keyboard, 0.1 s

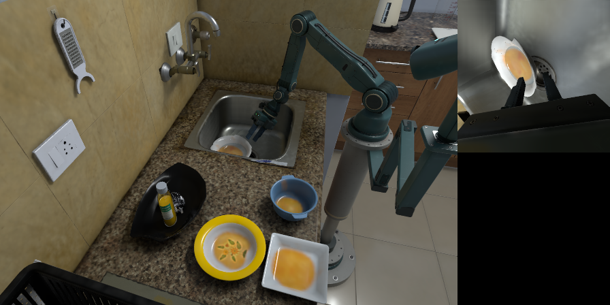R 85 842 1003, -55 79 -28, 70 62 35, 37. Camera 1589, -2 68 73, 100 2 0

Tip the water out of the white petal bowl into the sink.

> a5 f8 s3
